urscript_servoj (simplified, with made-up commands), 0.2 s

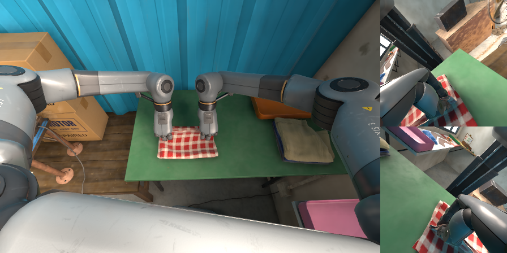R joints 74 28 -93 66 -72 86 39, 459 -23 50, 14 2 -99, -98 -17 -14, 0, tips 16 32 122, 23 46 123, 6 46 124, -13 48 121. L joints 62 57 -85 88 -76 81 48, 428 166 52, 15 2 -99, 97 16 15, 0, tips 15 -32 123, 23 -45 123, 6 -45 124, -13 -48 121. Torso joints 699. Base. Head 8 58. Camera 119 10 640, 52 7 -85, 14 -99 0
right: servoj([1.3002, 0.4830, -1.6283, 1.1553, -1.2565, 1.5042, 0.6824])
right: rq_move(255)
right: set_thumb([0.016, 0.032, 0.122])
right: set_index([0.023, 0.046, 0.123])
right: set_middle([0.006, 0.046, 0.124])
right: set_ring([-0.013, 0.048, 0.121])
left: servoj([1.0841, 0.9891, -1.4868, 1.5335, -1.3226, 1.4167, 0.8368])
left: rq_move(255)
left: set_thumb([0.015, -0.032, 0.123])
left: set_index([0.023, -0.045, 0.123])
left: set_middle([0.006, -0.045, 0.124])
left: set_ring([-0.013, -0.048, 0.121])
set_torso([0.699])
set_base([0.000, 0.000, 0.0000])
set_head([0.1405, 1.0118])

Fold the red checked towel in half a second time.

right: servoj([1.2932, 0.4474, -1.6324, 1.0826, -1.2558, 1.5097, 0.6454])
right: rq_move(254)
right: set_thumb([0.020, 0.059, 0.110])
right: set_index([0.022, 0.031, 0.116])
right: set_middle([0.006, 0.038, 0.119])
right: set_ring([-0.012, 0.048, 0.121])
left: servoj([1.0804, 0.9610, -1.4892, 1.4761, -1.3221, 1.4193, 0.8070])
left: set_thumb([0.020, -0.061, 0.111])
left: set_index([0.022, -0.030, 0.115])
left: set_middle([0.006, -0.038, 0.120])
set_base([0.000, 0.000, -0.0001])
